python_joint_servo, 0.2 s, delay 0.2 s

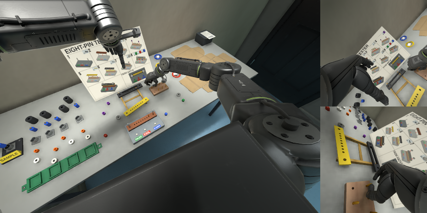R joints 62 36 -83 62 102 -41 -46, 607 -183 843, 0 0 -100, 54 84 0, 6, tips 15 26 91, 15 53 92, 6 36 62, -8 34 55, -18 33 50. L joints 111 10 -106 89 74 -71 84, 567 -47 1120, 0 0 -100, -100 0 0, 81, tips 13 10 103, 18 -89 104, 3 -90 105, -11 -90 102, -24 -88 86. Torso joints 781. Base. Camera 117 -29 1435, 47 -21 -86, -40 -92 0
right.servo_j([1.090, 0.636, -1.450, 1.086, 1.776, -0.723, -0.800])
right.gripper.move(0.006)
right.move_thumb(0.015, 0.026, 0.091)
right.move_index(0.015, 0.053, 0.092)
right.move_middle(0.006, 0.036, 0.062)
right.move_ring(-0.008, 0.034, 0.055)
right.move_little(-0.018, 0.033, 0.050)
left.servo_j([1.944, 0.172, -1.858, 1.549, 1.293, -1.244, 1.463])
left.gripper.move(0.081)
left.move_thumb(0.013, 0.010, 0.103)
left.move_index(0.018, -0.089, 0.104)
left.move_middle(0.003, -0.090, 0.105)
left.move_ring(-0.011, -0.090, 0.102)
left.move_little(-0.024, -0.088, 0.086)
torso.move(0.781)
base.move(0.000, 0.000, 0.000)

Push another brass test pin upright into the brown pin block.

right.servo_j([1.057, 0.610, -1.435, 1.035, 1.786, -0.709, -0.847])
right.move_middle(0.006, 0.037, 0.061)
right.move_ring(-0.009, 0.034, 0.055)
right.move_little(-0.018, 0.033, 0.049)
